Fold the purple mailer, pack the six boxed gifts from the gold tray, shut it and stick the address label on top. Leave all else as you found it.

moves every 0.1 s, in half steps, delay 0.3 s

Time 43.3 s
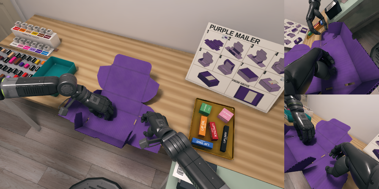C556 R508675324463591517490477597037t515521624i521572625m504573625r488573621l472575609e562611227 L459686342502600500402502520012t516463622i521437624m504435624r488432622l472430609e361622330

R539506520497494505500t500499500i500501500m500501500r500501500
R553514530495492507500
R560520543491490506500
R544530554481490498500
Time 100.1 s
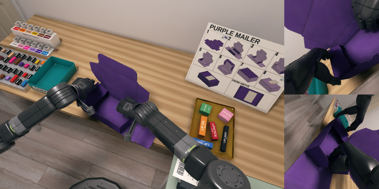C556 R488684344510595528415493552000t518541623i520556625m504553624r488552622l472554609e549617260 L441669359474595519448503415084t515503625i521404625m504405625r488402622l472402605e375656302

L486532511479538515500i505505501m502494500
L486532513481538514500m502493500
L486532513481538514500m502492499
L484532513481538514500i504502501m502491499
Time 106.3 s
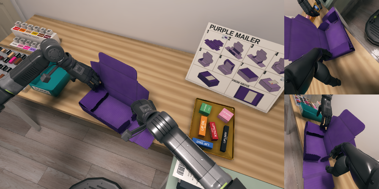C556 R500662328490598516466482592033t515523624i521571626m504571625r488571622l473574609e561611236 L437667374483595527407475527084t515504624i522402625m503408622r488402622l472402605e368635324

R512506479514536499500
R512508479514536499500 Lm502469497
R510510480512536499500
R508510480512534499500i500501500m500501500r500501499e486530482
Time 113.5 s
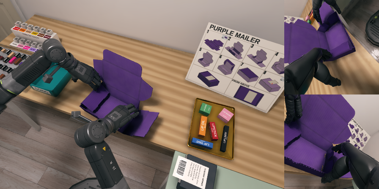C556 R484671331516596521558473577096t515489623i521604625m504605625r487606621l472600604e497665239 L439666373482595527407475526084t515504624i521403625m505407623r488402622l472402605e370635324

R503502504 Li500513502
R509506504496498503500e515496503
R516510507493500506500e526494509 Li500512502
R513512512495508505500e519492521
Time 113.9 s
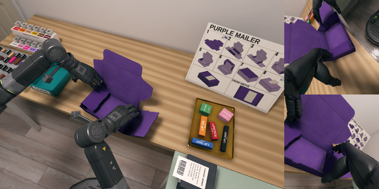C556 R484671330516596521558473577096t515489623i521604625m504605625r487606621l472600604e497665239 L439666373482595527407475526083t515504624i521404625m504407623r488402622l472402605e370635324

R505512515496516503500e497496523
R497508517498520502500e477498525 Lm501474498
R493508516498524500500t501502501
R491508514498526502500t502503501 Li500512501
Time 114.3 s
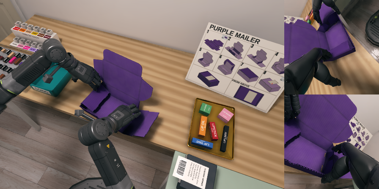C556 R486673331514597518560477577096t515488623i521604625m504605625r487606621l472601604e500664241 L439666373482595527407475526083t515504624i521403626m504407624r488402622l472402605e370635324

R489508515497524505500 Li500511501m501474498
R488508513495524505500t504505502
R486510513495524505500e474490534
R486510513495524507500e490486539
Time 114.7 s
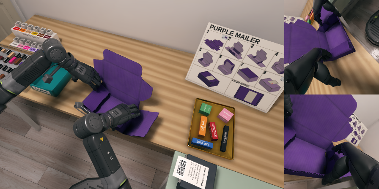C556 R484674333516598515572478566096t513486622i521604625m504606625r487606621l472601604e494663246 L439666373482595527407475526084t515504624i521403626m504407624r488402622l472402605e370635324

R490510512495522507500t505504502m501498501e496484538
R496508509495514505500e497490523 Li500510502
Rt505503501
Rm502499501
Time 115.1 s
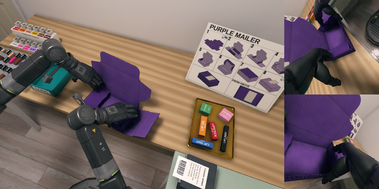C556 R481674335515598510583482553096t513488623i521604625m503606625r487606621l472601604e489661253 L439666373482595527407475526084t515504624i521403625m504407624r488402622l472402605e370635324

hold
Rt504501500 L498528500498502509500i500511501m500472497r500501500
L500522500500508500500
Rt503500500 L502516502500512490500t500497500i500507500m500487501r500502500l501503502
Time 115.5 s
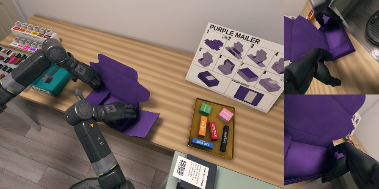C556 R480674336514599508586483548096t515491624i521604625m504605625r487606621l472601604e488660256 L439666373482595527407475526084t515504624i521403626m504407624r488402622l472402605e370635324

Rt502500500 L506520501499512484500t500498500i500502500m500497501r500504500
R502506502t501501500 L512520498498512480500t500491501i500499500m500515501r500507500l501506503
Rt500502500 L511520494498510480500t500481501i500503501m500519500l500504502
Rt500503500m499500500 L511520494495510478500t501477500i500509501m500513500r500504500l500504502
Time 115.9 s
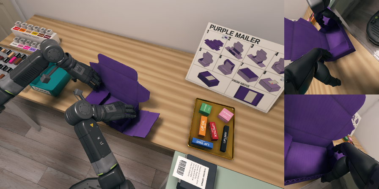C556 R480674336515599508586483548096t517490623i521604625m505605626r487606621l472601604e488660256 L439667373489595528407480530087t515503624i521408626m504394624r488403622l472402606e368636323

L511520494495510478500t501471497i500515500m500512499r500504500l500504501
Rt499502500m499500500 L511522494497510478500t501477495i500515499m500512499r500507500l500507501
Rt500501500 L511524494498508482500t501483495i501516498m500511499r500507500
Rt499501500 L511526494499508484500t499514501i502497499m500500501r500501500l500502500
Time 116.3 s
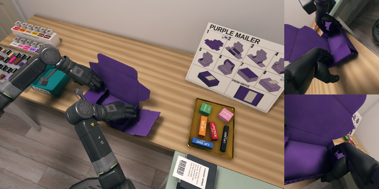C556 R480675336514599508586484548096t518491623i521604625m505604626r487606621l472601604e488660256 L442670373505596526407495536066t515490625i520409626m504410625r488409622l472407608e366640320

Rl500502499 L511528492499506486500i502500500m500499501r500504500l500505500
Rt499500501 L512530489501506487500t499511503i501500500m500499501r500509500l500509500
Rt499500501 L514526491504506489500t500495500i501508500m500503500r500510500
Rt499501501 L514526489504506491500t501485498i501510500m500503500r500508500l500506500
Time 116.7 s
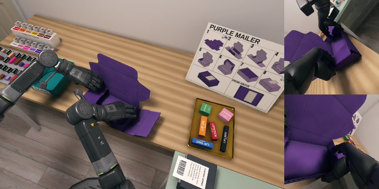C556 R480675336514599507586484548096t517493623i521604625m504605625r487606621l472602604e488660256 L445672372525594522411514543028t516467621i520423625m504424624r488416622l473415609e366643316

Rt500502500 L512530489512506499500t500492499i501506500m500501500
Rt500503500 L510534490522504506500
L507524492530504508500t500497500i500504500m500501500r500502500l500502500
L501520494535502509500i500503500
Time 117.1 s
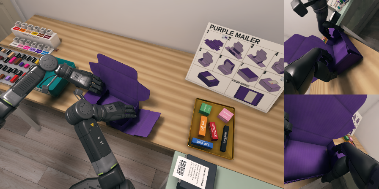C556 R480675336514599507586484548096t515490624i521604625m504605626r487606621l472603603e488660256 L448675370537590522415523547037t515474624i520421625m504424625r488425622l473424609e366646313

L497526496536502507500t500496499i500504500
L496534499535502503500t500497499
L495532503523502503500
Lt501496499
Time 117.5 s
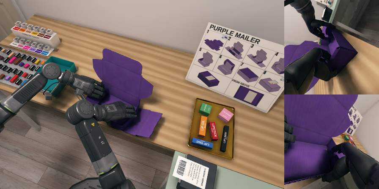C556 R480675336513599507586485548096t515493623i521604625m504605626r487606621l472603603e488660256 L449679369534586539415510552033t515471624i520423625m504425625r488428622l473426609e364649309

L495530507
hold
Rt501500500
hold
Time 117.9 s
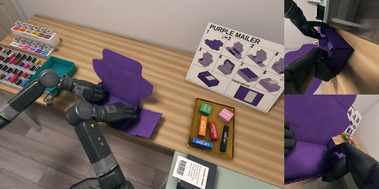C556 R480675335514599508586485548096t515493623i521604625m504605626r487606621l472603603e488660256 L450680369536578552416502554036t515472624i518419625m504424625r488428622l472426609e361651306

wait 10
Rt502500500
hold
hold
Rt501501501
hold
hold
Rt501501500
hold
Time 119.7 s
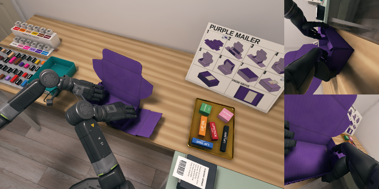C556 R480675336513599507586485548096t516492624i521604625m504605626r487606621l472603603e488660256 L450680369536578552416503554036t515472623i518419625m504424625r488428622l472426609e361651306

hold
hold
Rt500501500
hold
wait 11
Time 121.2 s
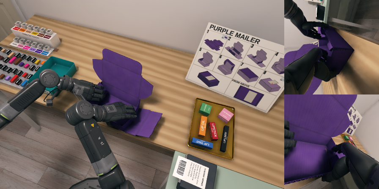C556 R480675336513599507586485548096t516493623i521604625m504605626r487606621l472603603e488660256 L450680369536578552416503554036t515472623i518419625m504424625r488428622l472426609e361651306

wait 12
Rt499500500
hold
hold
hold
Rt501500500
hold
hold
hold
hold
hold
hold
hold
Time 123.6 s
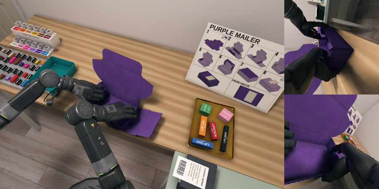C556 R480675336513599507586485548096t516493623i521604625m504605626r487606621l472603603e488660256 L450680369536578552416503554035t515472623i518419625m504424625r488428622l472426609e361651306

hold
hold
hold
hold
L495528505
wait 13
Rt501501500
hold
hold
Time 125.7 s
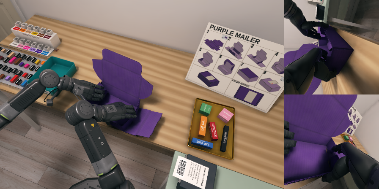C556 R480675336513599507586485548096t515493623i521604625m504605626r487606621l472603603e488660256 L449680369536578552416502554035t515472623i518419625m504424625r488428622l472426609e361651306

hold
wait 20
R500486498t501502501r500499500e512494508 L499508504490496500500
R498474492500498500500t502500500i500502499m500502499r500501500l500501499e525490513 L503490505478492494500t500497500i501505500
R507478492502486498500m500502500e538496498 L505480505474494491500t500499500i500502500m499500500
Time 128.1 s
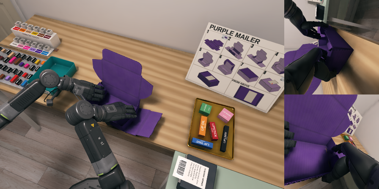C556 R480675336513599507586485548096t516493623i521604625m504605626r487606621l472603603e488660256 L449680369536578552416502554035t515472623i518419625m504424625r488428622l472426609e361651306

R512490491504472497500e546504478 L503472504473496489500t500504501i502499500m500502500r500499500l500499500
R516496488505464495500t499497500e554506466 L499472504471500490500t500501500i502501500m500501500
R518496486505462495500t498496500 L495480505469504490500t500498500i502502500
R518496490505462495500 L491484508467506489500
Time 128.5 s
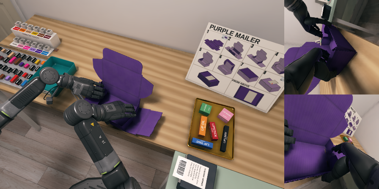C556 R480671335514599509584484552096t517493623i521602625m504606625r487606621l473602603e493659257 L450678370538582543414513550035t515473624i519421625m504425625r488428622l473426609e363650307

R518498490505462495500t499497500 L491486508467508489500
R518498490505464497500 L491484508467510491500i500503500r500501500l500501500
R518498490505466497500 L491484508468512494500t500498499m500501500
R513498493504478497500 L493484506474510503500t500498499
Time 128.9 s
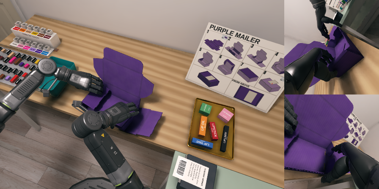C556 R484671333514598516566479572096t516489623i521602626m504607626r487607621l473601604e505660250 L449674370546586522417532546035t515473624i521421625m504426625r488428622l472426609e366648311

R505498497502492500500 L497486505482508514500
L498490502495506524500t500498500
L498492500504504530500
L500496498509500535500
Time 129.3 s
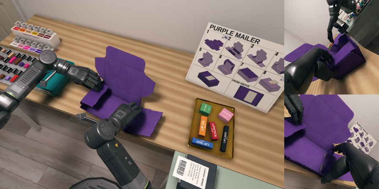C556 R487671332513597522547474585096t515487623i521602626m504607626r487607621l473601604e516658242 L447671371550587499422546543032t515472624i521423625m504426625r488428622l472426609e371642318

L504502497512498536500i500502500r500501500l500501500
L505506495513496534500m500501500
L505510495516496536500
L504516497516496536500
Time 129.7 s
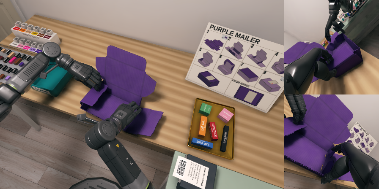C556 R487671332512597523547474585096t515487623i521602626m504607626r487607621l473601604e516658242 L447670372531595497416529545031t515470624i521421625m504426625r488428622l472426609e373637323

L504520497516496537500
L502524498516496539500
L498526500516496537500
L493528504512496526500
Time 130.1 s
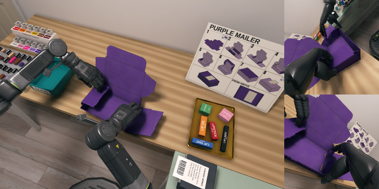C556 R487670332512597523547474585096t515487623i521602626m504607626r487607621l473601604e516658242 L447668371509599507411504545033t515470624i521417625m504427625r488429622l472427609e374634325

L489532506
hold
hold
hold
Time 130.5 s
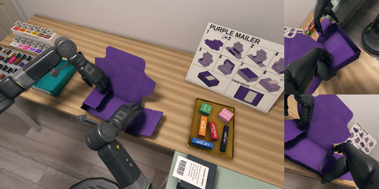C556 R487670331512597523547474585096t515487623i521602626m504607626r487607621l473601604e516658242 L449667370490598516411484542034t515470624i521415625m504427625r488429622l472427609e378631328

hold
R497500505
hold
hold
hold
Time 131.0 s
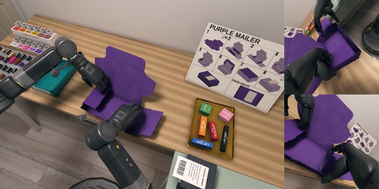C556 R487670331512597523547474585096t515487623i521602626m504607626r487607621l473601604e516658242 L449667370490598515411484542034t515470624i521415625m504427625r488429622l472427609e378631328

hold
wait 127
R496498509496486501500 L495530503505500513500
R490496512493476504500e528484506 L502526500
R494498509493482504500e522488508 L507522496505500513500
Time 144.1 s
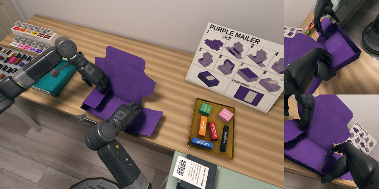C556 R487670331512597523547474585096t515487623i521602626m504607626r487607621l473601604e516658242 L449667370490598515411484542034t515470624i521415625m504427625r488429622l472427609e378631328

R497500507 L509518496507500513500t500501500
L511514496506500511500
L511510496504502509500i500500501
L507508496m500501500r500501500l500501500
